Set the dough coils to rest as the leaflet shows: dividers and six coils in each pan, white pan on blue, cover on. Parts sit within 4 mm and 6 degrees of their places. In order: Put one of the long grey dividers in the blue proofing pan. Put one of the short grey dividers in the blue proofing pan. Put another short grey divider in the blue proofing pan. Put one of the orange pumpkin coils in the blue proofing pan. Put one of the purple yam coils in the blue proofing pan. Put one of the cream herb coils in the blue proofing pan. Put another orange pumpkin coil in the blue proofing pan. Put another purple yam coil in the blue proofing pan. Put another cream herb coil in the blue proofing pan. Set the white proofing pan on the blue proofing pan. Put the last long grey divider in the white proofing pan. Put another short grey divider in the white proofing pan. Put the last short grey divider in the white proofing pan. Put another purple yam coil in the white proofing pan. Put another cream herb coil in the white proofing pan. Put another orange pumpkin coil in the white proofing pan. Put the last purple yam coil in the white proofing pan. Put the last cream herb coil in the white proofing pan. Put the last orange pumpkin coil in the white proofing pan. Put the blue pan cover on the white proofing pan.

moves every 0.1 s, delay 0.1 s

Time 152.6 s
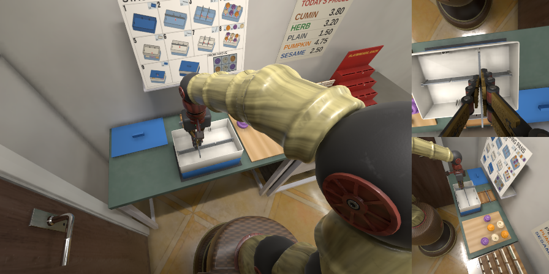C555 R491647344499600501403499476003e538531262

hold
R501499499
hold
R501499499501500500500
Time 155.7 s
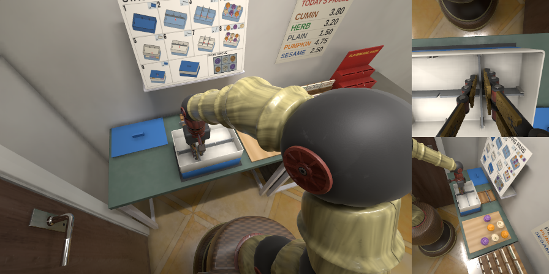C555 R491666343501600500404501471015e533535270

R501491499
R501480499
R501467500500501501500
R500458503501503501500
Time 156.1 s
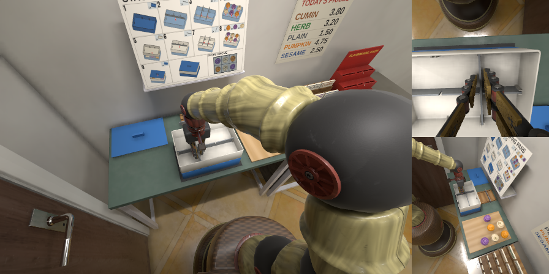C555 R491662343501600500404501471015e534534268

R498461511502511501500
R496475521504521502500
R494490529505528503500
R494496532506530504500
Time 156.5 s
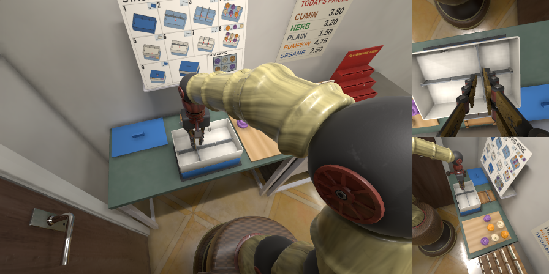C555 R490648348499600503401499487015e536532265

R494497532506531505500
R494497531506531505500
R493497531506530506500
R493498532506530507500
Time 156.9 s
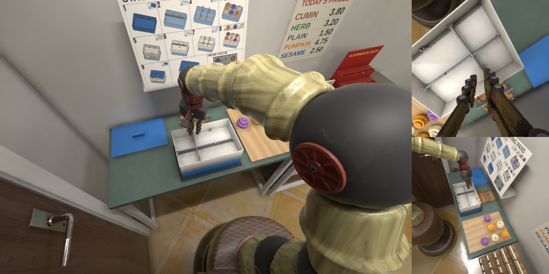C555 R487647362496599512405493532015e534533270

R494498532506530508500
R494498532506530509500
R494498531505530510500
R493498531505530510500
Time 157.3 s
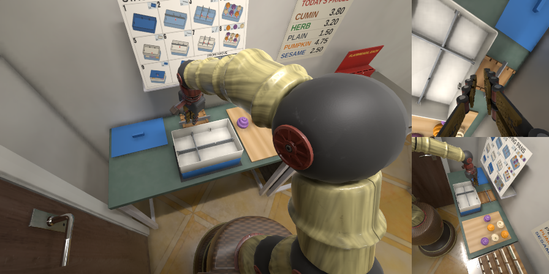C555 R484647376493597522430480568015e532535276

R493504532505527510500
R493516531504523509500
R494528527503516507500
R495536521502508504500
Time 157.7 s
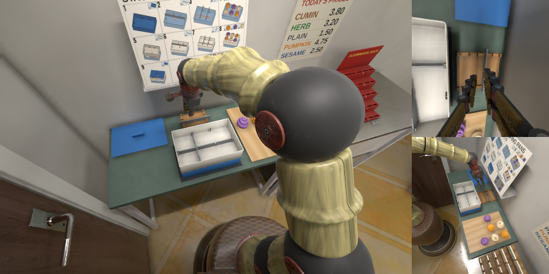C555 R480650390491595530466468588015e528539284

R496539515
R496539513
R497535511501500500500
R499528508
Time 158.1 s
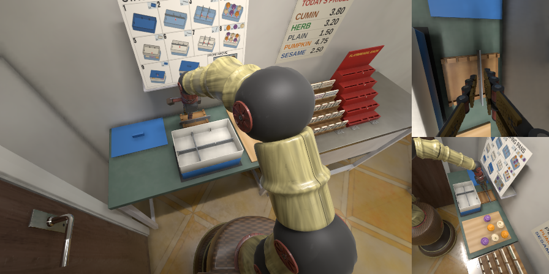C555 R478667398490594532473467590015e524546295

R500516505
R500506501
hold
hold
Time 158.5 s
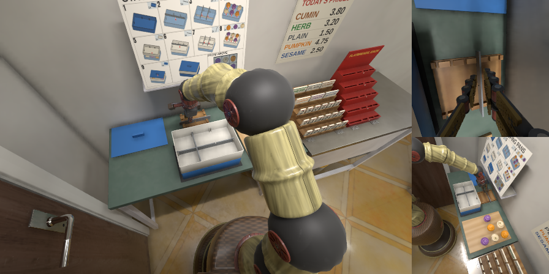C555 R477675401490594532474466590015e521550299

hold
R500504501
R500509502
R500511503
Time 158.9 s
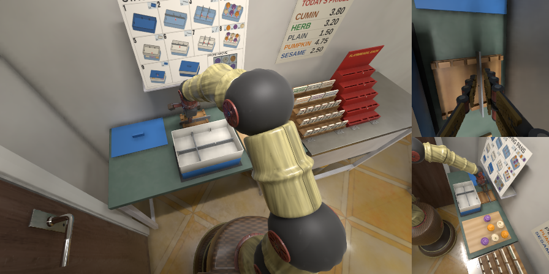C555 R477676401490594533473466590015e521551300

R499508503501500500500
R499507502
R500507502501500500485
R501503500
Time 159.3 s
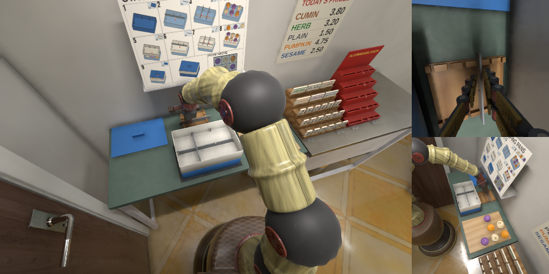C555 R476681402490594533473466590015e520553303

R502500497
hold
hold
R501498499
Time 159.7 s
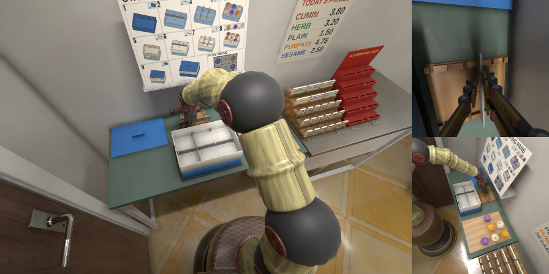C555 R476682402490594533473465590007e520554303

hold
hold
hold
R502491496
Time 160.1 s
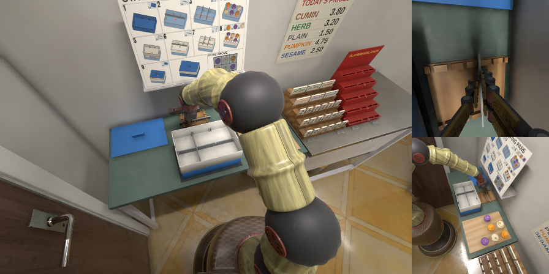C555 R477682402490594533473466590004e520554303

R503481493
R504466488
R505456484
R505452482
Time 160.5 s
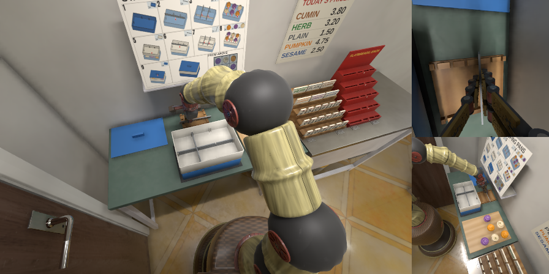C555 R478676399489594533473465590003e522550297

R506452483499499499500
R507452482498497499500
R510454479498494498500
R516463473497486494500
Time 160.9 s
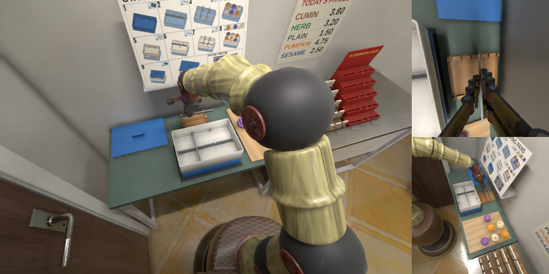C555 R479656393490594533471465589003e527541286

R522474468496477491500
R525487467496471489500
R525497468495469489500
R525501470494468490500
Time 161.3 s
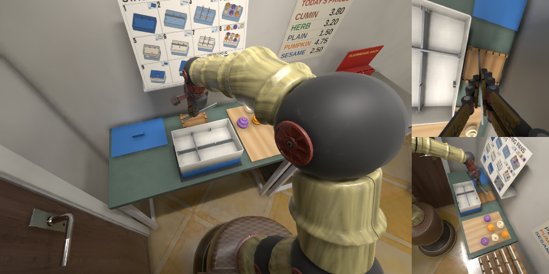C555 R487645381491596527443473577003e533535275

R525501470494468490500
R525501469494467491500
R525501469494467492500
R526501470494467493500
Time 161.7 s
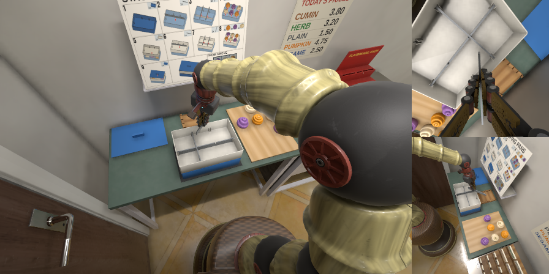C555 R497646368495598516411488543003e537533268

R526502470493467494500
R524502471493468495500
R522501473494470496500
R518500478495477497500
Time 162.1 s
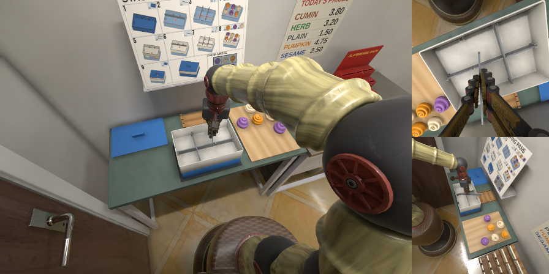C555 R507647356497600506400497497003e541531263

R513500485496484498500
R507500492
R502499497499497500500
hold
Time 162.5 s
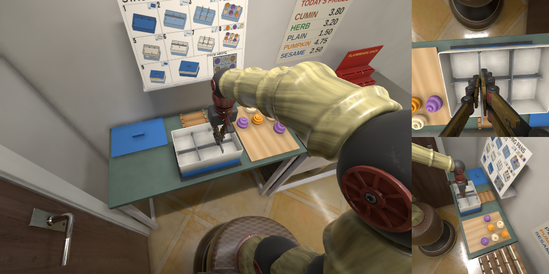C555 R513648350499600500404499473003e542531260

R501498499500500500500
hold
R501498499502500500500
R501498499504499501500
R500498499505499501500
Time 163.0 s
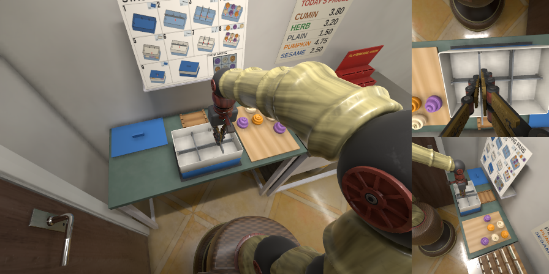C555 R513648349499600501404500472003e542531260

R501498499505500501500
hold
R501499499
hold
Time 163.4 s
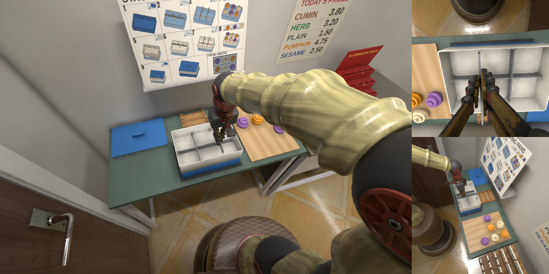C555 R513647350498600507404500471003e543530256

hold
R501499499503499501500
R501501499505499502500
R501504498
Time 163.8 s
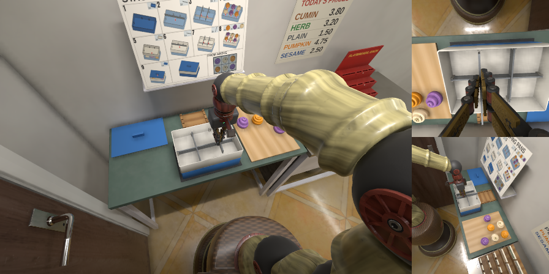C555 R513648349498600508404500471003e544530255

R501505499502500501500
R501505497
R502503495500500500500
R501503496499500499500
